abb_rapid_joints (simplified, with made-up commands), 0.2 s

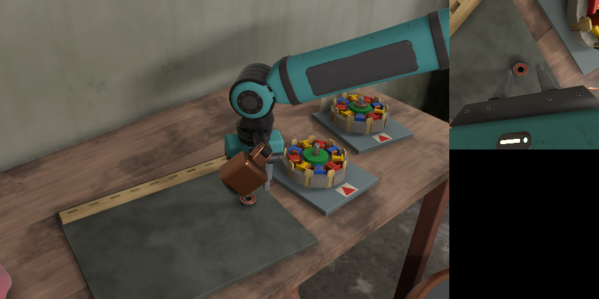R joints 32 5 110 0 66 -116, 582 -325 54, -1 0 -100, -99 10 1, 48. Camera 855 439 710, -22 -79 -57, -96 26 0
MoveAbsJ [31.9,4.9,109.8,-0.2,65.5,-115.9], v10, fine, tool0;
g_MoveTo 47.7;

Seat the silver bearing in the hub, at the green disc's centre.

MoveAbsJ [31.2,5.6,109.8,0.0,64.5,-115.3], v60, fine, tool0;
